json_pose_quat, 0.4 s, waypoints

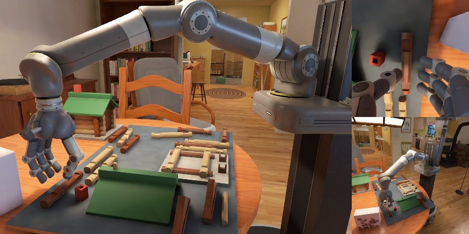R 778 194 75, -1 -1 -100, 97 -26 -1, 30, tips 0 -27 175, 30 26 178, 0 26 178, -30 25 178. Base. Camera 497 832 404, -5 -96 -27, -100 5 2
{"arm": {"position": [0.778, 0.194, 0.075], "rotation": [0.001, -0.793, -0.609, 0.005], "gripper": 0.030, "thumb": [0.000, -0.027, 0.175], "index": [0.030, 0.026, 0.178], "middle": [0.000, 0.026, 0.178], "ring": [-0.030, 0.025, 0.178]}, "base": [0.000, 0.000, 0.000]}

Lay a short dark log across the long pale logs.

{"arm": {"position": [0.780, 0.194, 0.067], "rotation": [-0.001, -0.793, -0.609, 0.000]}}
